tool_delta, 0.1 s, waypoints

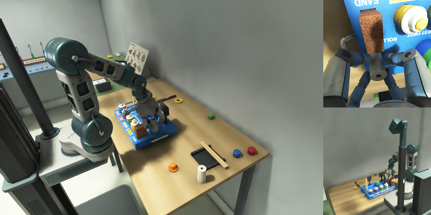R -88 574 779, 18 96 21, 38 -26 88, 42, tips 0 -31 157, 30 0 157, 0 31 158, -30 0 157. Base. Camera 676, -4 53 85, 100 8 0

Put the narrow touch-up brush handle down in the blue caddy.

R500500500500500500503t500499500i501500501m500501500r498500500 B500500500
